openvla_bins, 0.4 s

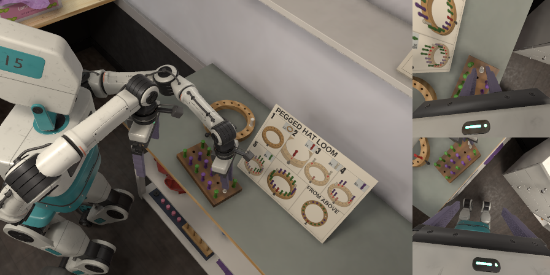R -170 47 1040, -7 61 79, -19 77 -61, 128. L 75 157 1261, 9 66 75, -37 72 -59, 27. Base. Camera 1178, 8 -61 -79

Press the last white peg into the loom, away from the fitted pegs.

128 128 128 128 128 128 255 126 140 144 128 128 128 55 128 128 128
